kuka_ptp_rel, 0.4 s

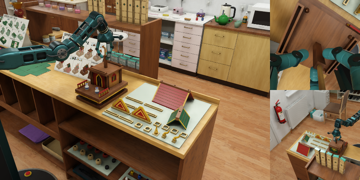R joints -54 79 50 11 -92 166, 436 516 1106, -1 -3 -100, -32 -95 4, 29, tips 0 -21 152, 21 12 153, -20 12 152. Torso joints 601. Base. Camera 976 -698 1627, -24 83 -50, 96 29 2

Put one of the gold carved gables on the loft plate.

PTP_REL {A1 0.43, A2 7.52, A3 -6.45, A4 0.27, A5 -1.10, A6 -0.12}
GRIP(28.1)
SET_index({index_x -1.0, index_y -0.7, index_z 0.0})
